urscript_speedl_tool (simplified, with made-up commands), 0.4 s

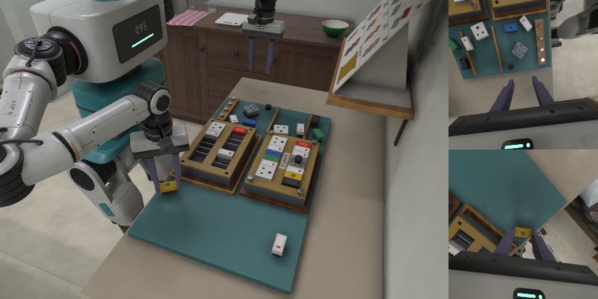R -150 600 579, 1 100 0, -97 1 -24, 44. L 126 498 1045, 0 100 1, -93 0 37, 50. Base. Camera 658, 0 64 77, 100 0 0

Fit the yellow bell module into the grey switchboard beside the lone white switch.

right: speedl(in_tool([-0.062, -0.199, -0.133, -0.01, 0.00, 0.78]), a=5)
right: rq_move(188)
left: speedl(in_tool([0.000, 0.000, 0.000, 0.00, 0.00, 0.00]), a=5)
left: rq_move(155)
set_base([0.000, 0.000, 0.000])
